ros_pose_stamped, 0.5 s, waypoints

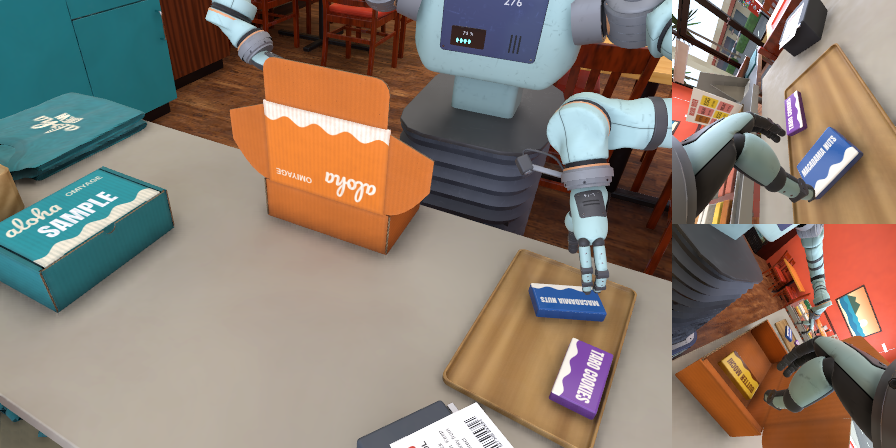R 391 -274 975, 20 18 -96, -6 98 17, 30, tips 12 18 104, 17 61 105, 3 61 105. L 471 261 889, -8 19 -98, -93 -37 0, 74, tips 12 4 104, 17 -83 105, 4 -82 105. Base. Camera 1125 189 1373, -71 -36 -60, -46 89 1
right_pose: {position: {x: 0.3910, y: -0.2740, z: 0.9750}, orientation: {x: -0.021, y: 0.990, z: 0.087, w: 0.104}}
right_gripper: {position: 0.0299}
right_thumb: {thumb_x: 0.0125, thumb_y: 0.0182, thumb_z: 0.1042}
right_index: {index_x: 0.0174, index_y: 0.0605, index_z: 0.1047}
right_middle: {middle_x: 0.0031, middle_y: 0.0608, middle_z: 0.1051}
left_pose: {position: {x: 0.4707, y: 0.2609, z: 0.8886}, orientation: {x: -0.824, y: 0.557, z: 0.086, w: 0.060}}
left_gripper: {position: 0.0736}
left_thumb: {thumb_x: 0.0125, thumb_y: 0.0037, thumb_z: 0.1044}
left_index: {index_x: 0.0174, index_y: -0.0828, index_z: 0.1050}
left_middle: {middle_x: 0.0038, middle_y: -0.0821, middle_z: 0.1052}
base: {forward: 0.0000, left: 0.0000, turn_left: 0.000}

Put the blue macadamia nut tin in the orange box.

right_pose: {position: {x: 0.3909, y: -0.2737, z: 0.9750}, orientation: {x: -0.021, y: 0.990, z: 0.087, w: 0.105}}
right_thumb: {thumb_x: 0.0127, thumb_y: 0.0185, thumb_z: 0.1042}
right_index: {index_x: 0.0174, index_y: 0.0598, index_z: 0.1047}
right_middle: {middle_x: 0.0031, middle_y: 0.0609, middle_z: 0.1050}
left_pose: {position: {x: 0.4694, y: 0.2581, z: 0.8258}, orientation: {x: -0.826, y: 0.554, z: 0.085, w: 0.058}}
left_gripper: {position: 0.0735}
left_thumb: {thumb_x: 0.0126, thumb_y: 0.0041, thumb_z: 0.1044}
left_middle: {middle_x: 0.0038, middle_y: -0.0823, middle_z: 0.1052}
base: {forward: -0.0001, left: 0.0000, turn_left: 0.000}
